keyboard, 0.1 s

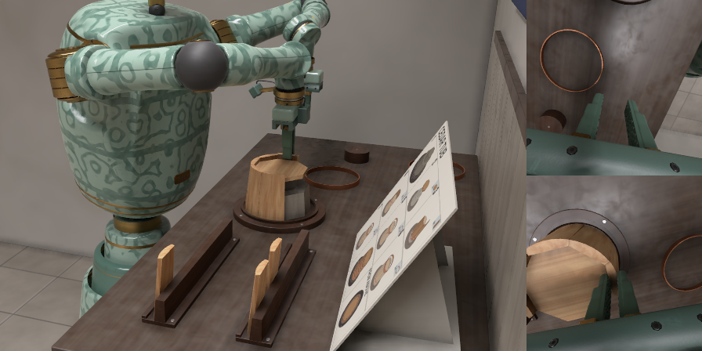R 65 458 1336, 2 100 8, 29 -8 95, 11. L 95 429 1524, -1 100 0, -96 -1 28, 30. Base. Camera 586, 1 36 93, 100 -2 0

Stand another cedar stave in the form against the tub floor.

R> f1 z10
